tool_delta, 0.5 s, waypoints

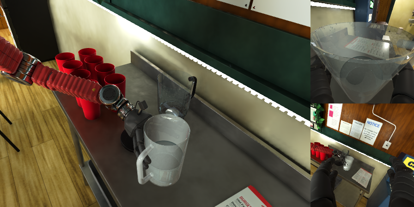R -248 120 -74, 62 7 78, 74 -37 -56, 126, tips 18 -74 147, 18 74 147, -18 74 147, -18 -74 147. L 45 517 462, 73 33 -59, -62 -2 -78, 126, tips 19 84 142, 18 -83 141, -18 -81 143, -18 80 143. Camera 638, 2 60 80, 100 -3 0

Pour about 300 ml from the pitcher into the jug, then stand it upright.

R500500500 L500500479t500500499i500499499m500497498r500504498
